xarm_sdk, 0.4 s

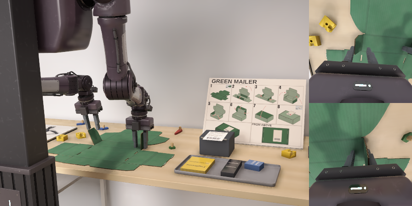R 463 -116 15, 0 0 -100, -1 -100 0, 35. L 462 113 81, 21 -4 -98, -2 -100 4, 38. Base. Camera -894 -745 492, 91 37 -19, 37 -93 -3
right.set_servo_cartesian([463.4, -116.0, 14.7, -179.9, -0.3, -0.5])
right.set_gripper_position(270)
left.set_servo_cartesian([462.1, 112.7, 81.1, 177.6, -12.4, -0.4])
left.set_gripper_position(293)
base.move(0.0, 0.0, 0.0)

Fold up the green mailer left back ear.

right.set_servo_cartesian([460.7, -115.9, 8.2, -179.8, 0.0, -0.3])
right.set_gripper_position(277)
left.set_servo_cartesian([458.0, 51.6, 48.9, 166.1, -16.6, 2.6])
left.set_gripper_position(280)
base.move(-0.2, -0.3, -0.1)
